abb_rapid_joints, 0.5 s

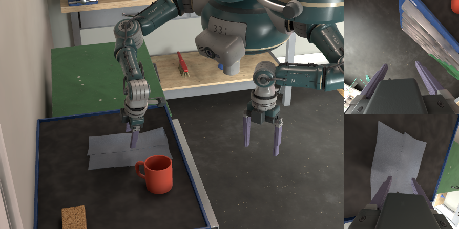R joints 71 28 -99 75 74 -93 91, 334 -225 59, -20 -35 -91, -59 -70 40, 54. L joints 63 57 -80 128 71 -89 70, 255 186 120, 0 0 -100, 0 -100 0, 80. Torso joints 767. Camera 1491 765 1036, -70 -50 -51, -56 83 -3
T_ROB_R: MoveAbsJ [71.4,27.8,-99.0,75.1,74.0,-92.7,90.8], vmax, fine, tool0;
T_ROB_R: g_MoveTo 53.5;
T_ROB_L: MoveAbsJ [63.1,57.0,-80.4,128.3,70.6,-88.6,70.3], vmax, fine, tool0;
T_ROB_L: g_MoveTo 80.0;
Set_torso [766.8];

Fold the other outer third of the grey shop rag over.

T_ROB_R: MoveAbsJ [68.5,35.7,-92.2,66.9,70.7,-72.3,80.2], vmax, fine, tool0;
T_ROB_L: MoveAbsJ [63.1,56.9,-80.4,128.3,70.6,-88.6,70.4], vmax, fine, tool0;
